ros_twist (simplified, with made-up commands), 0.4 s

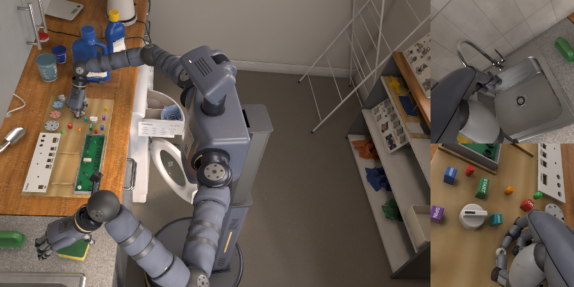R 520 -464 7, -10 -18 -98, 44 87 -21, 2, tips 18 35 105, 18 59 107, 7 43 69, -10 40 61, -21 40 55. L 489 388 402, 0 0 -100, -100 0 0, 96, tips 15 12 123, 21 -106 124, 4 -106 125, -13 -107 122, -28 -104 102. Base. Camera 323 920 1431, -21 -62 -76, -98 17 13

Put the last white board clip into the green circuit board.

right_twist: {linear: {x: 0.001, y: 0.000, z: 0.012}, angular: {x: 0.00, y: 0.00, z: 0.00}}
right_gripper: {position: 0.000}
right_thumb: {thumb_x: -0.002, thumb_y: 0.006, thumb_z: -0.001}
right_index: {index_x: -0.002, index_y: -0.004, index_z: 0.000}
right_middle: {middle_x: 0.000, middle_y: 0.003, middle_z: -0.008}
right_ring: {ring_x: 0.000, ring_y: 0.002, ring_z: -0.008}
right_little: {little_x: -0.002, little_y: 0.002, little_z: -0.005}
left_twist: {linear: {x: 0.000, y: 0.000, z: 0.000}, angular: {x: 0.00, y: 0.00, z: 0.00}}
left_gripper: {position: 0.096}
left_thumb: {thumb_x: 0.000, thumb_y: 0.000, thumb_z: 0.000}
left_index: {index_x: 0.000, index_y: 0.000, index_z: 0.000}
left_middle: {middle_x: 0.000, middle_y: 0.000, middle_z: 0.000}
left_ring: {ring_x: 0.000, ring_y: 0.000, ring_z: 0.000}
left_little: {little_x: 0.000, little_y: 0.000, little_z: 0.000}
cmd_vel: {linear: {x: 0.000, y: 0.000}, angular: {z: 0.000}}
